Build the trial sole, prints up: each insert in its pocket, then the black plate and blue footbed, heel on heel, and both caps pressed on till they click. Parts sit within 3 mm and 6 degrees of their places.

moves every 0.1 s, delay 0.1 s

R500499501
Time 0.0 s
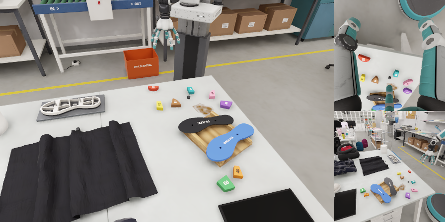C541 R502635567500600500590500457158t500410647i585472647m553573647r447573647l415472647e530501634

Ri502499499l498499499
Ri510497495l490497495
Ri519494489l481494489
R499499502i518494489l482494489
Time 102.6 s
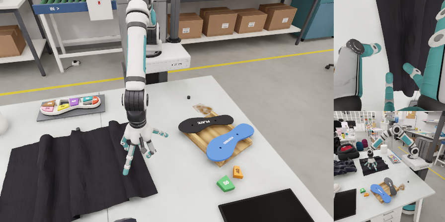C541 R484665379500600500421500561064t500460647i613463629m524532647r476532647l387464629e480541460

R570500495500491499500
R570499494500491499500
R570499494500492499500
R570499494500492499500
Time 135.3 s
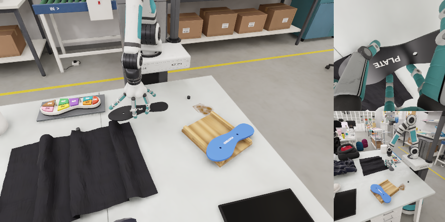C541 R466665443501600500549500413081t500456656i610464631m529541653r470542654l383462624e477518499

R428500514
R428499516
R429500518
R429500519
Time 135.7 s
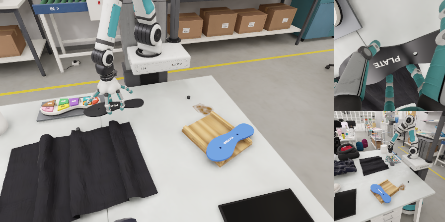C541 R435664449501600500549499413081t500456656i610464631m529541653r470542654l383462624e467519500

R430500521
R430500522
R431500523
R432500525
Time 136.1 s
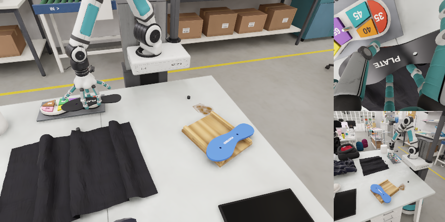C541 R405665459501600500549499413081t500456656i610464631m529541653r470542654l383462624e455522500

R434500525
R442500523
R454500519500501501500
R470503513
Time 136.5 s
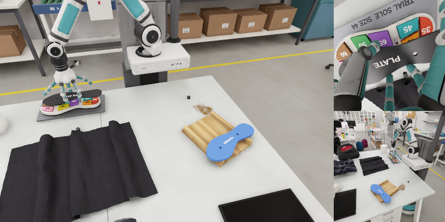C541 R379665469501600500549499413081t500456656i610464631m529541653r470542654l383462624e441527501

R484507507
R494505502
R499501500
hold
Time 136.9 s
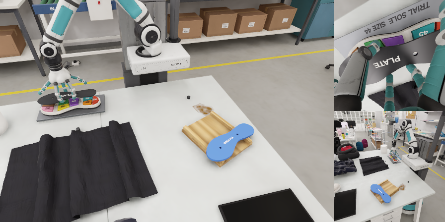C541 R372667472501600500548499412081t500456656i610464631m529541653r470542654l383462624e435530502

R501499500500500501500
hold
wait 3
R502499500
R503499500
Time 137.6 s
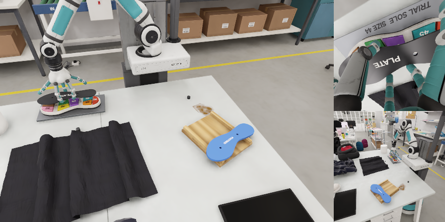C541 R372667472500600500548500412081t500456656i610464631m529541653r470542654l383462624e435530502

hold
hold
hold
R501501501
R501503502
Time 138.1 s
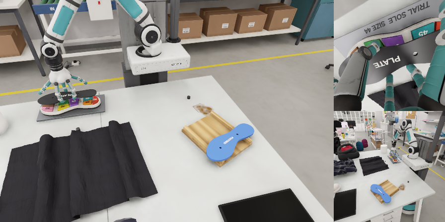C541 R373667472500600500548500412081t500456656i610464631m529541653r470542654l383462624e436530502

R502504501
R502505501500501500500
R501505501
R501505500
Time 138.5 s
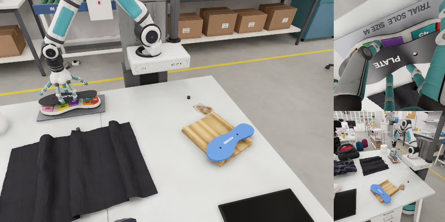C541 R373669472500600500548500412081t500456656i610464631m529541653r470542654l383462624e435530501

R501504500
R501504500
R501504500
R500505500
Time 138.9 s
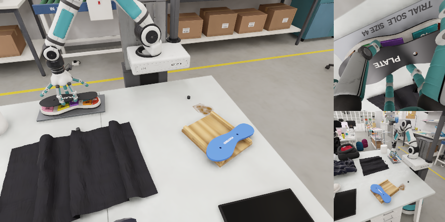C541 R373671472500600500547500412081t500456656i610464631m529541653r470542654l383462624e433531501

R501509501
R501512501
R501511500
R501507500l499500499
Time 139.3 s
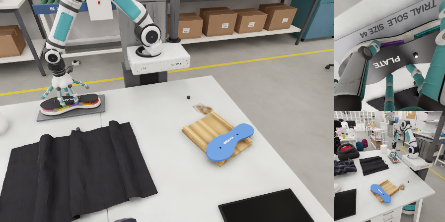C541 R373675472500600500547500412080t500456656i610464631m528541653r470542654l383462624e431533500

R501503500
hold
hold
Rt500492498m505506500r498503500
Rt500493498m503504498r497504498
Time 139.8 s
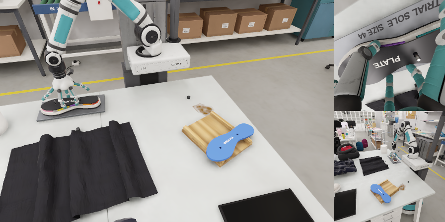C541 R373677472500600500547500412081t500456656i610464631m529541653r470542654l382462624e430534499

Rt500493498m504504498r496504498
Rt500493497m503504498r496504498
Rt500493497m503504498r497504498
Rt500494497m503504498r497504498
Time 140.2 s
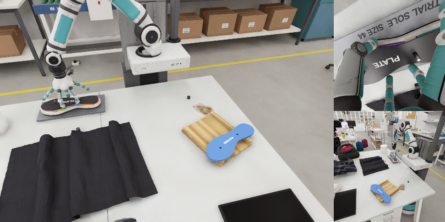C541 R373677472500600500547500412093t500448653i610464631m532545651r467546652l382462624e430534499

Rt500494497m503504498r497504498
Rt500495496m502502498r497503498
Rt500499496r499502498
Rt500502497m500499498r500500498
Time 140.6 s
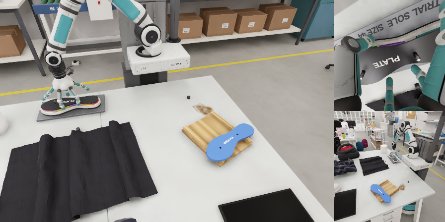C541 R373677472500600500547500412105t500441649i610464631m535549649r464550650l382462624e430534499

Rm499498499r501499499
Rm499498499r502497499
R501498500t500495500i500500501m502503499r499501498l505502505
R502493500t500491500m504506499r497504499
R504487499t500488500m506509499r494508499
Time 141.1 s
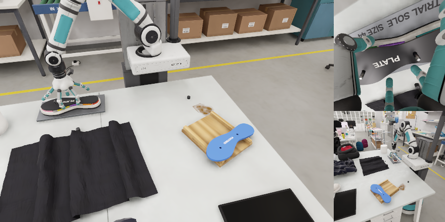C541 R373677472500600500547500412102t500442646i610464630m535548647r465548648l383462625e430534499

R513481497500499500500i501500499
R525478493500498500500i503499498m503504500
R541483487500497500500
R554492483500497500500r499501500
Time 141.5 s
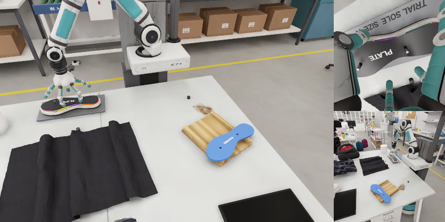C541 R379670470500600500549500413122t500430646i611464630m540556647r460556647l387464629e437529501

R562498481500496500500
R565499480500496500500
R566499479500496499500
R567500479500495499500
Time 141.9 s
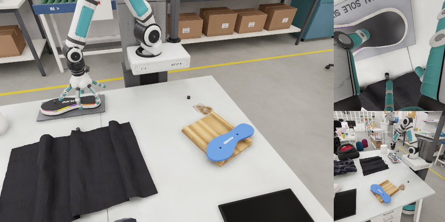C541 R404668462499600500553501415124t500430646i613463629m541557647r459556647l387464629e451523500

R567500480500495499500
R567500480500496499500
R566500479499496499500
R566500478499495499500
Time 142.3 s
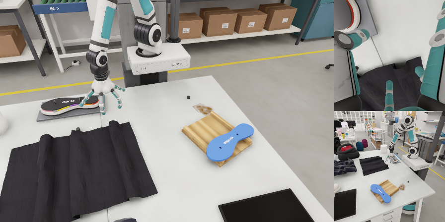C541 R434668453499600501559502419124t500430646i613463629m541557647r459556647l387464629e464520499

R566499479500495499500
R567499479500496499500
R567500479499496498500
R566500479499496498500
